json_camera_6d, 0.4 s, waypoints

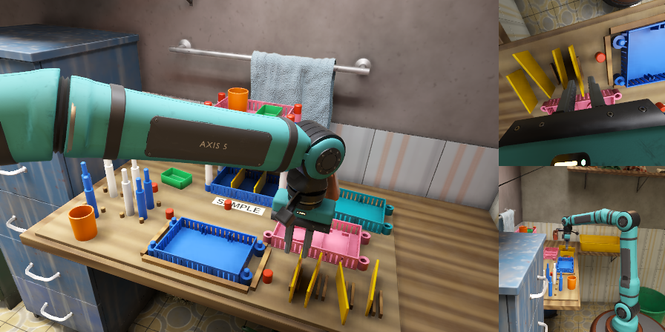R 96 167 665, -5 87 49, -94 -21 26, 24. Camera 563, 5 -88 -48
{"arm": {"position": [0.096, 0.167, 0.665], "rotation": [-0.330, 0.443, -0.834, -0.943, -0.205, 0.263], "gripper": 0.024}}

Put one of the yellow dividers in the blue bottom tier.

{"arm": {"position": [0.110, 0.185, 0.666], "rotation": [-0.328, 0.442, -0.835, -0.944, -0.200, 0.264], "gripper": 0.024}}
